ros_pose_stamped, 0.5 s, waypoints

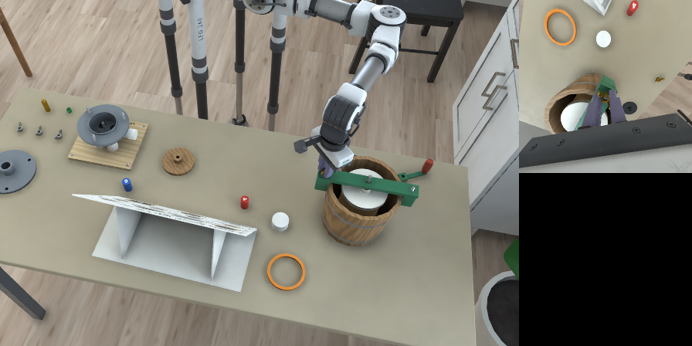R 748 -105 230, 1 0 -100, -100 -2 -1, 15. Base. Camera 1238 -642 1278, -45 31 -84, 51 86 4
pose: {position: {x: 0.7484, y: -0.1054, z: 0.2296}, orientation: {x: -0.712, y: 0.702, z: -0.002, w: 0.003}}
gripper: {position: 0.0149}
base: {forward: 0.0000, left: 0.0000, turn_left: 0.000}

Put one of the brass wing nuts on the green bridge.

pose: {position: {x: 0.7482, y: -0.1053, z: 0.2305}, orientation: {x: -0.458, y: 0.889, z: -0.002, w: 0.003}}
gripper: {position: 0.0430}
base: {forward: 0.0000, left: 0.0001, turn_left: 0.000}
